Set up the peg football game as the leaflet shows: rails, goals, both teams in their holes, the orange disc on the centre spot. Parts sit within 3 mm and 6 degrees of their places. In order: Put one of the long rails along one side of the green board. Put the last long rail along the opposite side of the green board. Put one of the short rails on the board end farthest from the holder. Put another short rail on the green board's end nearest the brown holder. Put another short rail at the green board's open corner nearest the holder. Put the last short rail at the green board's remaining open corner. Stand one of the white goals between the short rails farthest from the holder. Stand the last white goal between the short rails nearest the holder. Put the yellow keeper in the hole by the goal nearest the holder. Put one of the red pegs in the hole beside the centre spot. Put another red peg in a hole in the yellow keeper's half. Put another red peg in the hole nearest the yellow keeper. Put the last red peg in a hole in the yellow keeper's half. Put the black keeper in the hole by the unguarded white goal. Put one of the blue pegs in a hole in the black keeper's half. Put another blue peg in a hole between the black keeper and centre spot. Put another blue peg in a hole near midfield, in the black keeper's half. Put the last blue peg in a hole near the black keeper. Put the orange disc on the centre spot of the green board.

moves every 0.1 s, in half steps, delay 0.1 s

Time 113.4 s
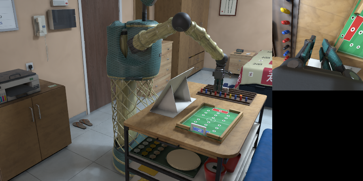C520 R656653688500600499441500419024e571526637

R552500596500498500503
R552502594
R554504595
R553506597
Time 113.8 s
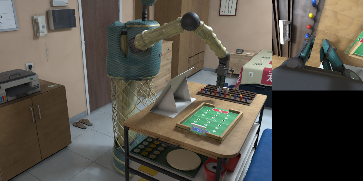C520 R668654709500600499442499419027e587528651

R550508593
R547508584
R542512574
R535514559
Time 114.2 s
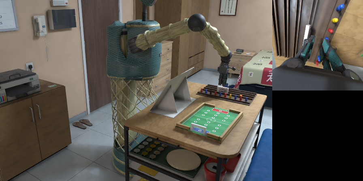C520 R678655727500600499442499419027e600531665

R525518545
R514520526
R506518513
R501512504
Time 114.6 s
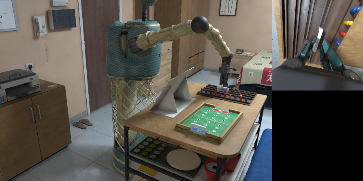C520 R682660734500600499442499419027e605535670

hold
hold
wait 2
R499500497
hold
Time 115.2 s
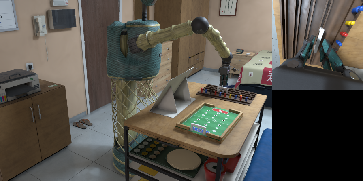C520 R682660734500600500442500419027e605535670

R499500497
hold
hold
R500504500
